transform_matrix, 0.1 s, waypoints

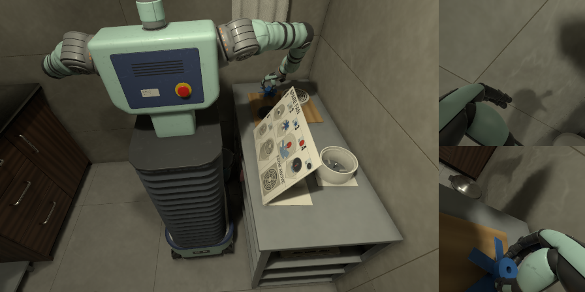R 428 -472 66, -1 0 -100, 64 77 -1, 26, tips 13 21 104, 20 59 105, 5 61 105. L 414 177 270, 0 0 -100, -100 0 0, 81, tips 13 10 103, 18 -89 104, 3 -89 105. Base. Camera -646 -131 817, 67 -2 -74, -9 -100 -4
right matrix: -0.766 0.643 -0.006 0.428 0.643 0.766 -0.002 -0.472 0.003 -0.005 -1.000 0.066; gripper: 0.026; thumb: 0.013 0.021 0.104; index: 0.020 0.059 0.105; middle: 0.005 0.061 0.105
left matrix: 0.001 -1.000 -0.005 0.414 -1.000 -0.001 0.003 0.177 -0.003 0.005 -1.000 0.270; gripper: 0.081; thumb: 0.013 0.010 0.103; index: 0.018 -0.089 0.104; middle: 0.003 -0.089 0.105
base: 0.000 0.000 0.000

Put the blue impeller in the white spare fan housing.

right matrix: -0.767 0.641 -0.008 0.420 0.641 0.767 0.002 -0.479 0.007 -0.004 -1.000 0.107; gripper: 0.012; thumb: 0.013 0.025 0.104; index: 0.019 0.057 0.105; middle: 0.005 0.057 0.104
left matrix: 0.001 -1.000 -0.002 0.413 -1.000 -0.001 0.000 0.177 0.000 0.002 -1.000 0.271
base: 0.000 0.000 0.001
